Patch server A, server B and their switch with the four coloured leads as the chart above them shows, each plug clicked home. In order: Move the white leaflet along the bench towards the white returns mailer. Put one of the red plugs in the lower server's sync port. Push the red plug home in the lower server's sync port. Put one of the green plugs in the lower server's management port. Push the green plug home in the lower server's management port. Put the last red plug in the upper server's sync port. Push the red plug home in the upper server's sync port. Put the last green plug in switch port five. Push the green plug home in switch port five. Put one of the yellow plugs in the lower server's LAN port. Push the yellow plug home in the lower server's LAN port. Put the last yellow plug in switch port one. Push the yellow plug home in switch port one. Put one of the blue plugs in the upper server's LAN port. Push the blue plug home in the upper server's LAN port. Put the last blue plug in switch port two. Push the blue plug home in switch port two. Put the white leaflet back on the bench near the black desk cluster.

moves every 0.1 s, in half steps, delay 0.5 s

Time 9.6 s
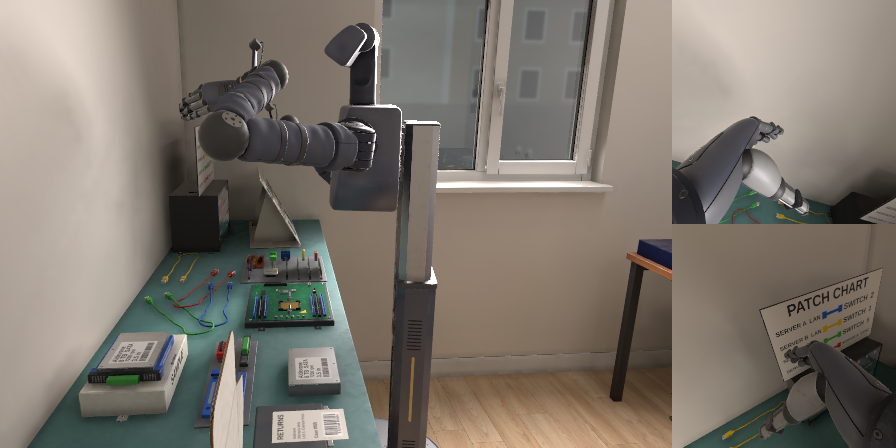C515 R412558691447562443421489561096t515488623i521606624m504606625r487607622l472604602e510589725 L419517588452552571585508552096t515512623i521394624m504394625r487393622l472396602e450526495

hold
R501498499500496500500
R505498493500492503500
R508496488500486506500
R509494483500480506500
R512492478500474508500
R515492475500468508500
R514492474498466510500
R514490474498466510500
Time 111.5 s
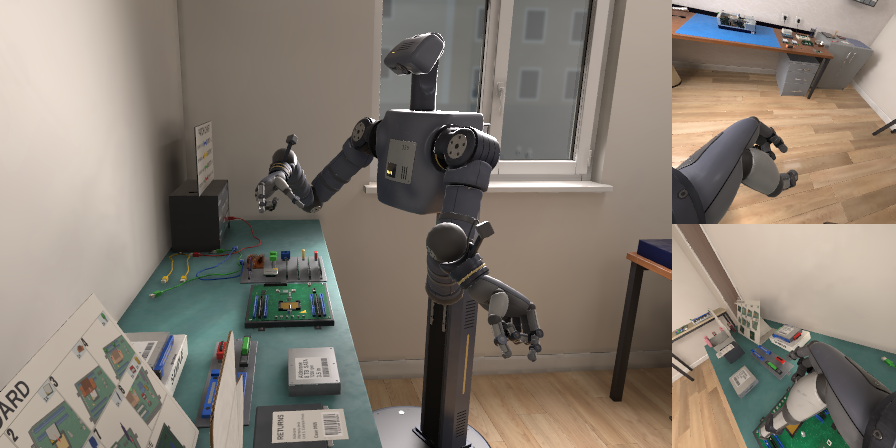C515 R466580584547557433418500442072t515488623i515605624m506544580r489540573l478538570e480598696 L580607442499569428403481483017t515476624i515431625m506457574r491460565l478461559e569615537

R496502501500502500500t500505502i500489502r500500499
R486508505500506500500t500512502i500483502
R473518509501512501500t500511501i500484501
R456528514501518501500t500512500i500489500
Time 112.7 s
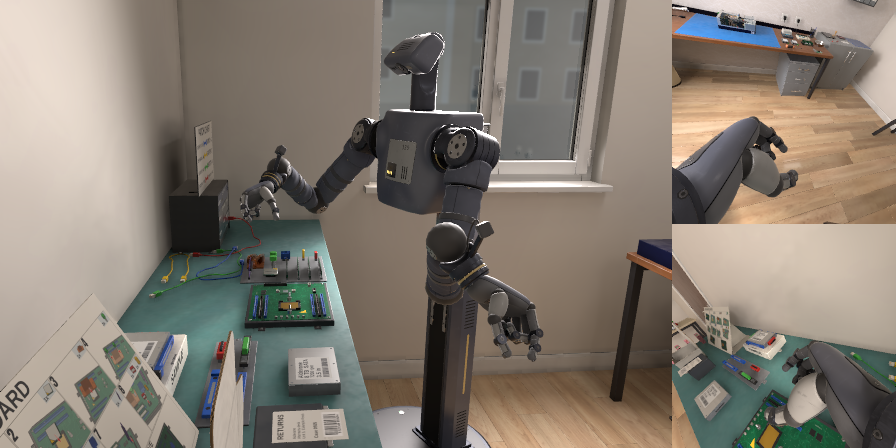C515 R450590589530559426407500462038t515508625i515578626m506543574r490540566l478539560e484599700 L580607442499569428403481483017t515476624i515431625m506457574r491460565l478461559e569615537

R420550522504534502500t500504500i500499500m500501500r499500500l501500500
R418550521504534499500m500500501r499500500
R418550521504534499500m500500501r500500501
R418548521504534502500
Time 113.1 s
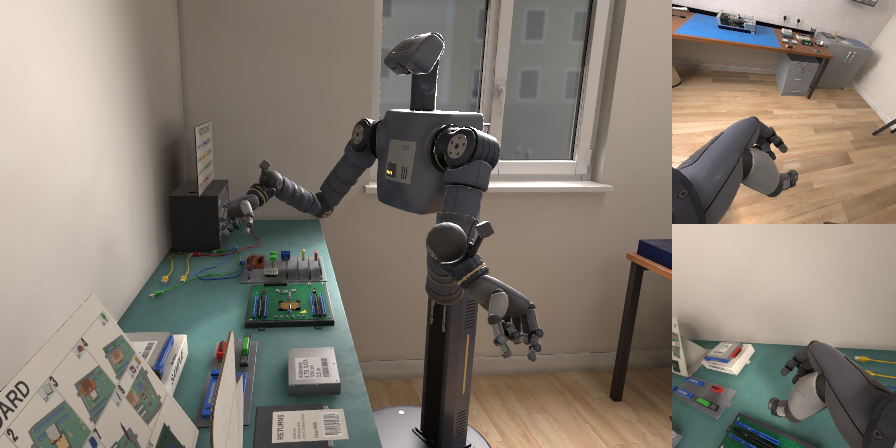C515 R431601594511562422401500486022t515520625i515570626m506543574r490540566l478539560e489603699 L580607442499569428403481483017t515476624i515431625m506457574r491460565l478461559e569615537

R420548519504536502500
R421550518504536499500
R424550515504532499500
R435550509503524500500
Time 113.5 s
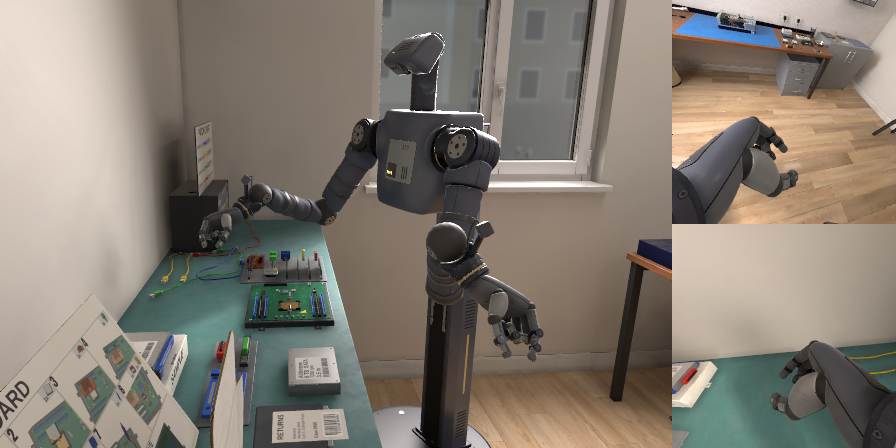C515 R410613600489564424401501514016t515525625i516568626m506544575r490540566l479539560e492609689 L580607442499569428403481483017t515476624i515431625m506457574r491460565l478461559e569615537

R449548503500514500500
R468540497500506500500e487496477
R480532493e491496484
R489524494e495498488
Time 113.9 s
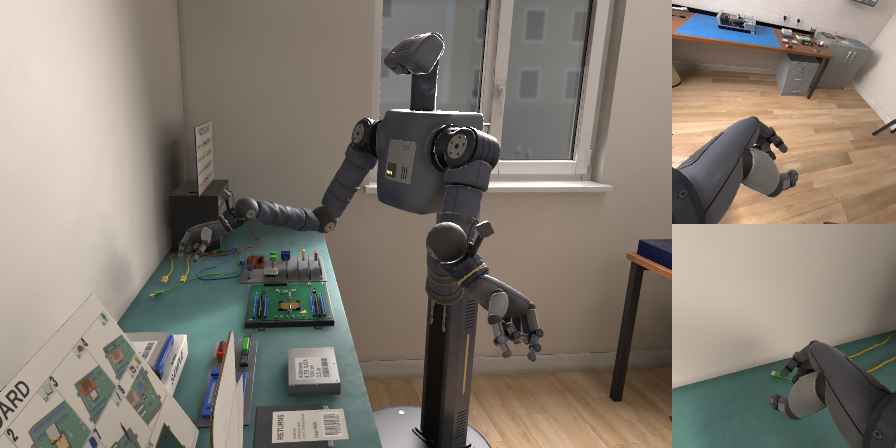C515 R392624604471567431408500539016t515525625i515569626m506544575r490540567l479539560e491612677 L580607442499569428403481483017t515476624i515431625m506457574r491460565l478461559e569615537

R495514494e498498491
R497508497e499500493
R499504499e499500496
Re499500499
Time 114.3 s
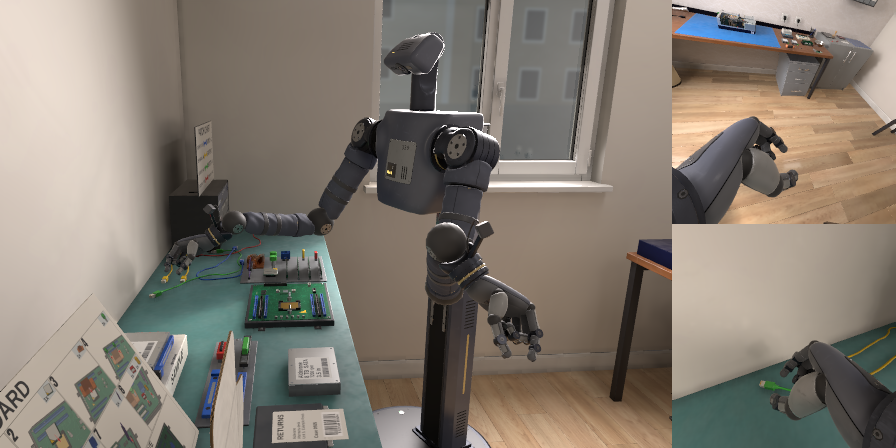C515 R384634604467567433410500544016t515525625i515569626m506544575r490540567l479539560e488611671 L580607442499569428403481483017t515476624i515431625m506457574r491460565l478461559e569615537

hold
hold
R497502497
R490506493
